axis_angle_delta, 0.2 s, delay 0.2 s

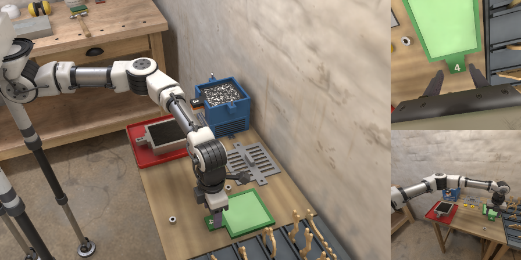R 738 -379 44, 0 0 -100, 20 -98 -1, 60. Base. Camera 653 -978 865, 7 76 -65, 99 -14 -6

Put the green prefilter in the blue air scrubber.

position: 0.0 -0.2 -0.7; rotation: -0.78 -0.62 -0.04 0.3
base: 0.0 0.0 0.0
